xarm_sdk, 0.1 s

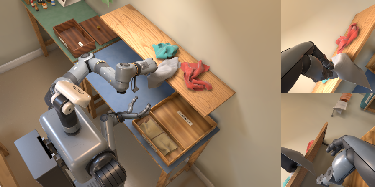R 474 62 1091, 91 26 33, 28 -96 0, 70, tips 17 4 124, 27 89 125, 6 90 125, -16 90 121. L 534 82 1307, 46 28 -84, -88 28 -38, 0, tips 13 -37 124, 24 -50 125, 6 -51 125, -13 -47 121. Base. Camera -48 -476 2259, 39 42 -82, 78 -63 5
right.set_servo_cartesian([474.0, 61.5, 1091.4, 0.8, -70.8, -164.7])
right.set_gripper_position(617)
right.move_thumb(16.9, 3.6, 123.8)
right.move_index(27.5, 89.5, 124.9)
right.move_middle(5.6, 90.0, 124.9)
right.move_ring(-16.4, 89.9, 120.8)
left.set_servo_cartesian([534.1, 82.4, 1306.6, -155.7, 22.0, -98.1])
left.set_gripper_position(0)
left.move_thumb(13.4, -37.2, 123.9)
left.move_index(23.7, -49.9, 124.7)
left.move_middle(5.6, -51.4, 124.9)
left.move_ring(-12.6, -47.3, 121.3)
base.move(0.0, 0.0, 0.0)

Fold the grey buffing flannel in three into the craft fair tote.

right.set_servo_cartesian([482.8, 63.8, 1094.2, 0.9, -70.8, -164.8])
right.set_gripper_position(571)
right.move_thumb(16.9, 7.6, 123.8)
right.move_index(27.5, 85.5, 124.9)
right.move_middle(5.6, 85.0, 124.9)
right.move_ring(-16.5, 84.9, 120.8)
left.set_servo_cartesian([534.0, 82.1, 1306.4, -155.7, 22.1, -98.1])
left.move_thumb(20.2, -65.6, 112.4)
left.move_index(21.8, -32.5, 117.3)
left.move_middle(5.6, -43.1, 120.9)
left.move_ring(-12.2, -48.1, 121.3)
